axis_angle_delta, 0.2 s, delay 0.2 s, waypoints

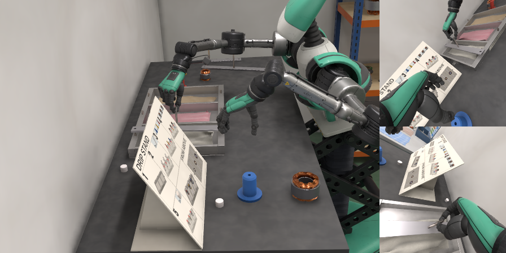R 623 145 142, 4 6 -100, 56 82 7, 0, tips 16 39 124, 16 55 124, 7 45 63, -10 43 56, -22 42 51. L 419 432 198, 0 0 -100, -90 44 -1, 71, tips 15 -4 125, 21 -90 126, 4 -90 126, -13 -90 122, -27 -92 108. Base. Camera 539 1632 845, 2 -89 -46, -100 1 -7

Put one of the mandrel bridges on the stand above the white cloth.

right position: -0.1 0.1 0.1; rotation: 0.92 -0.28 -0.27 0.8; thumb: 0.0 1.6 -0.6; index: 0.3 -1.5 -0.7; middle: 0.0 0.0 0.0; ring: 0.0 0.0 0.0; little: 0.1 -0.1 0.1
left position: 0.0 -0.1 0.0; rotation: 0.21 -0.17 -0.96 0.5; gripper: 7.0; thumb: 0.0 0.0 0.0; index: 0.0 0.0 0.0; middle: 0.0 0.0 0.0; ring: 0.0 0.0 0.0; little: 0.0 0.0 0.0
base: 0.0 -0.1 0.0
